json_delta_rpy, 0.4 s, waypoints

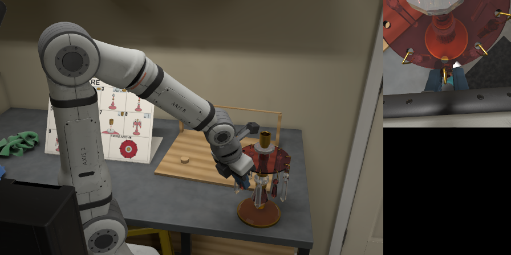R 318 -311 974, 31 -28 -91, -66 -75 1, 15. Camera -516 -348 1607, 85 18 -49, 20 -98 -2

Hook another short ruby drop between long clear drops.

{"arm": {"position": {"x": 5.8, "y": -6.0, "z": -1.9}, "rotation": {"roll": -0.2, "pitch": -0.3, "yaw": 0.2}, "grip": 0.00}}
